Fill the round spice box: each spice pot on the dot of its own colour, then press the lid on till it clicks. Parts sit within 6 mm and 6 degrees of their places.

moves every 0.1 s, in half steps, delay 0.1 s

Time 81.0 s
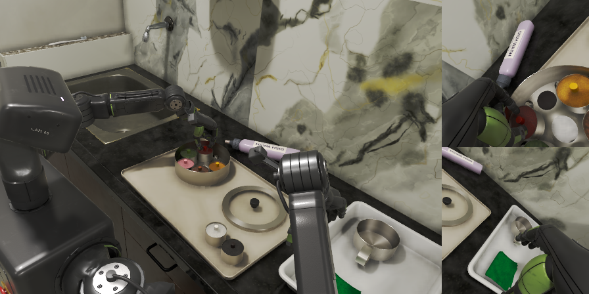C534 R553637386500600499568501573096t515488623i521606624m504606625r487607622l472604602e538631305 L498680521502600500410501456012t515473624i515436625m507455567r490458559l478460554e401637493

L496480497i500501500m500500502r500501503
L497464493t500501500i500499500r500500502l500500502
L501456466m499500502r500500502e498472500
L506460432500502500500m499500502l500500502
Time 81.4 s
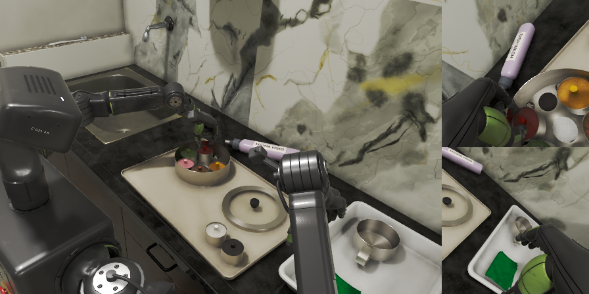C534 R553637386500600499568501573096t515488623i521606624m504606625r487607622l472604602e538631305 L498676520502600500410501456010t515471624i515435625m507456571r490461564l478460556e401635493

L509474408500510500500m500500502r500500502
L511492398500516500500r500499501
L511500396500520500500m500500501r500499501l501501502
L509502394500522500500m500501501l501501501
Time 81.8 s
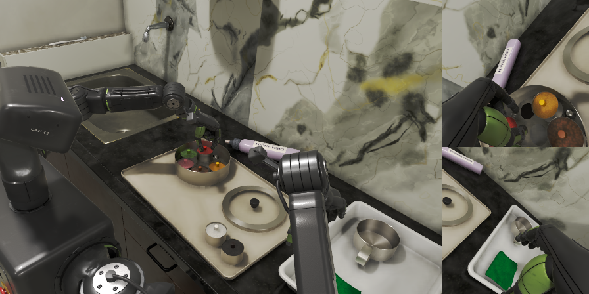C534 R553637386500600499568501573096t515488623i521606624m504606625r487607622l472604602e538631305 L500671503502600500408502462012t515472624i515434625m506456573r490460566l478460558e400632493

L509500394500522500500e517492496
L509500396500520502500
L509500396498520502500
L511500395498522500500
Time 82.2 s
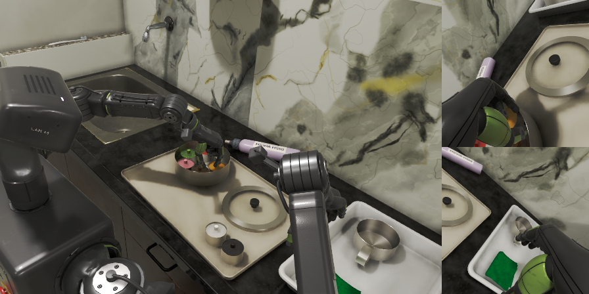C534 R553637386500600499568501573096t515488623i521606624m504606625r487607622l472604602e538631305 L503671480501600500403501477012t515472624i515434625m506457574r490460566l479461559e404631492

L511502395500522500500
L509502396500520500500
L509500398500520500500
L509498398500520500500e549492481
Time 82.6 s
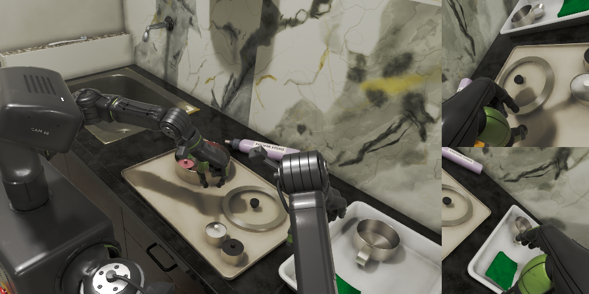C534 R553637386500600499568501573096t515488623i521606624m504606625r487607622l472604602e538631306 L506672456501600500400501493012t515472624i515434625m506457574r490460566l479461559e412631490

L509500396500522500500e552488477
L510500400498520500500e554494473
L507502422498516500500
L503498448500510500500
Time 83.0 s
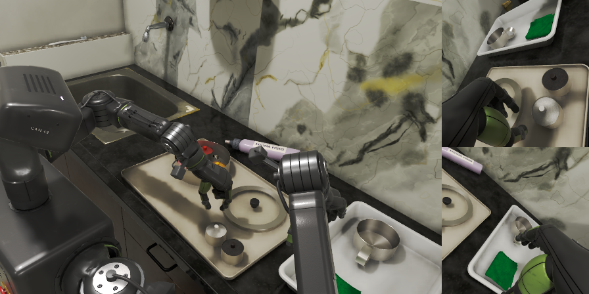C534 R553637386500600499568501573096t515488623i521606624m504606625r487607622l472604602e538631305 L508672434501600500400501509012t515472624i515434625m506457574r490460566l479461559e424629485

L500498474500506500500
hold
hold
hold
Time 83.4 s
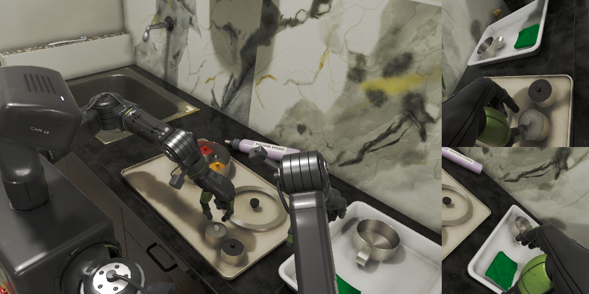C534 R553637386500600499568501573096t515488623i521606624m504606625r487607622l472604602e538631306 L509672427500600500401500514012t515472624i515434625m506457574r490460566l479461559e428629482

L496498499
L498508500
L498526500
L498536502t500495500i500504500
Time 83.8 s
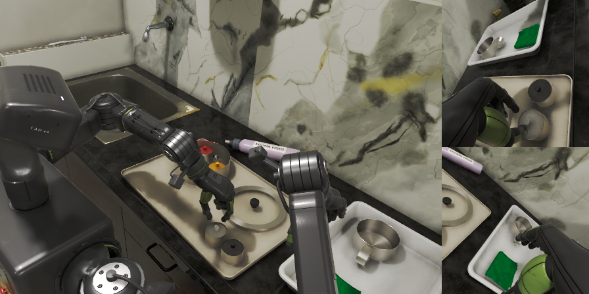C534 R553637386500600499568501573096t515488623i521606624m504606625r487607622l472604602e538631305 L509673427500600500401500514012t515472624i515434625m506457574r490460566l479461559e428630482

L498534502
L498526500t500495500i500504500
L498514500500498500500t500495500i500504500
L496506499t500496500i501504500
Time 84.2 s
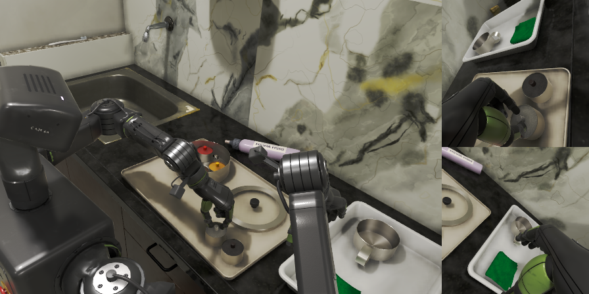C534 R553637386500600499568501573096t515488623i521606624m504606625r487607622l472604602e538631305 L509681427500600500401500514005t515467624i515438625m506457574r490460566l479461559e428634483

Lt500495500i500504500
Lt500494499i500505500
Lt501493500i500499500
Lt501496499i501503499
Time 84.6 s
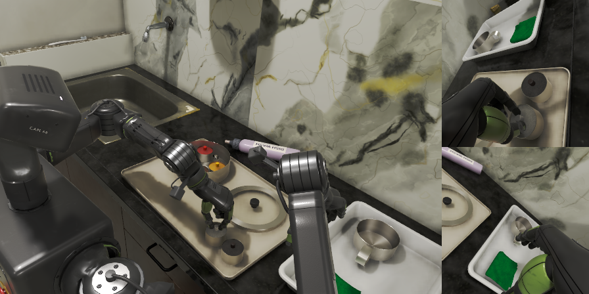C534 R553637386500600499568501573096t515488623i521606624m504606625r487607622l472604602e538631305 L509681427500600500401500513001t515465625i516441626m506457574r490460566l479461559e428635483

Lt501492497i501507497m500500498r500500498l500500499
Lt501488495i502512496m500500497r500500497l500500497
L498496500t501489496m500500497l501500497
L498480500t501490497i501509497m500500497r500500497
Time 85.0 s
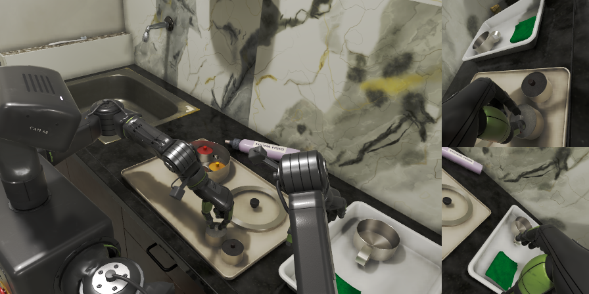C534 R553637386500600499568501573096t515488623i521606624m504606625r487607622l472604602e538631305 L509681427500600500401500513000t515463625i516441625m506457572r490460564l479461558e428635483

L497452508500498500500t501491497m500500497r500500497l501499498
L493424521500494500500m500500497l500500498
L488420545500490500500i501508498m500500497r500500497l500500498e474454510
L485438575500484500500t501492498m500500497l500500498e459464518
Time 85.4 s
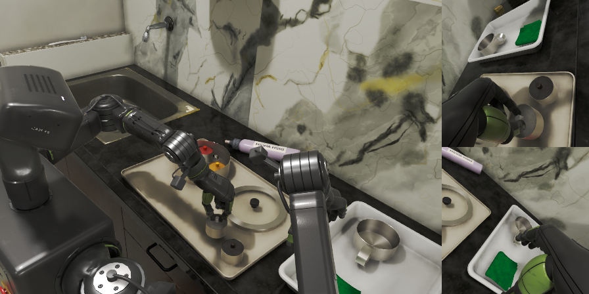C534 R553637386500600499568501573096t515488623i521606624m504606625r487607622l472604602e538631305 L509672429500600500401500511000t515463624i516442625m507456569r490460561l479460555e427630483

L482462594500480500500m500500497r500499497l500499498
L481480604500480500500m500500497
L478494608500480500500
L478498608500480500500m500499499r499499499l500499499
